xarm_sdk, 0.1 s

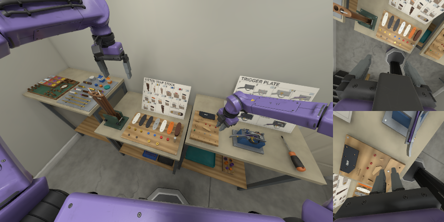R 503 -274 971, 0 -1 -100, -90 -43 1, 19. L 545 263 1257, 0 0 -100, 0 -100 0, 94. Base. Camera 127 7 1529, 64 6 -77, 9 -100 0
right.set_servo_cartesian([503.1, -273.6, 970.7, 179.5, -0.4, -64.8])
right.set_gripper_position(168)
left.set_servo_cartesian([545.1, 262.9, 1256.7, -180.0, 0.0, 0.0])
left.set_gripper_position(850)
base.move(0.0, 0.0, 0.0)

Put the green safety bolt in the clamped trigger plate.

right.set_servo_cartesian([507.3, -201.1, 954.3, 180.0, -0.1, -53.0])
left.set_servo_cartesian([545.0, 262.8, 1256.8, -180.0, 0.0, 0.0])
